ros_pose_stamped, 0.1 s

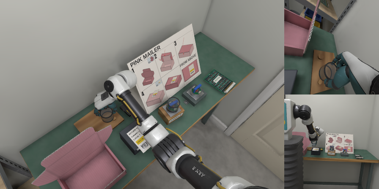R 570 -227 923, -2 0 -100, 53 85 -1, 34, tips 15 12 124, 15 80 125, 6 44 65, -10 41 58, -21 40 52. Base. Camera 163 -41 1738, 38 -39 -84, -70 -71 1
pose: {position: {x: 0.5700, y: -0.2267, z: 0.9231}, orientation: {x: -0.274, y: -0.962, z: 0.001, w: 0.010}}
gripper: {position: 0.0343}
thumb: {thumb_x: 0.0151, thumb_y: 0.0125, thumb_z: 0.1242}
index: {index_x: 0.0147, index_y: 0.0800, index_z: 0.1253}
middle: {middle_x: 0.0062, middle_y: 0.0435, middle_z: 0.0649}
ring: {ring_x: -0.0095, ring_y: 0.0410, ring_z: 0.0577}
little: {little_x: -0.0214, little_y: 0.0405, little_z: 0.0524}
base: {forward: 0.0000, left: 0.0000, turn_left: 0.000}

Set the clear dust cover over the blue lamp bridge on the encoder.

pose: {position: {x: 0.5448, y: -0.2661, z: 0.9503}, orientation: {x: -0.377, y: -0.926, z: 0.011, w: 0.025}}
gripper: {position: 0.0196}
thumb: {thumb_x: 0.0161, thumb_y: 0.0282, thumb_z: 0.1223}
index: {index_x: 0.0167, index_y: 0.0643, index_z: 0.1234}
middle: {middle_x: 0.0062, middle_y: 0.0445, middle_z: 0.0629}
ring: {ring_x: -0.0105, ring_y: 0.0420, ring_z: 0.0558}
little: {little_x: -0.0212, little_y: 0.0406, little_z: 0.0521}
